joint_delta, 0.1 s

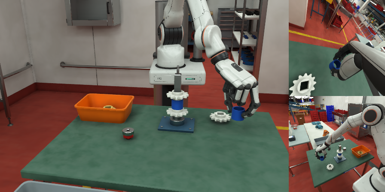R joints -17 25 108 48 30 -90, 616 267 98, 1 0 -100, 60 80 0, 37, tips 21 36 176, 34 93 178, 8 94 177, -14 60 80, -31 59 73. Torso joints 577. Base. Camera 1603 39 517, -93 -11 -35, -11 99 -2

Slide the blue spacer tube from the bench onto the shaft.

R530443512423557529485t502523494i498488497m500489496r500502499l501500500 B500500500
